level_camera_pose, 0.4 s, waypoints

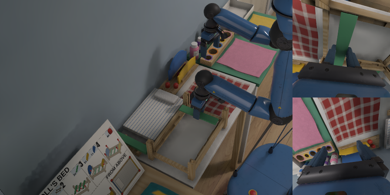R 221 1126 1379, 0 100 0, -69 0 -73, 94. L 131 1210 1039, -7 100 5, -54 0 -84, 35. Base. Camera 1312, -6 72 69, 100 9 0
R555781595500600500431500427094 L533803510493600505446500416035 B500500500

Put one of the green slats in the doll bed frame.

L533804510492600505447500415000 B499499500
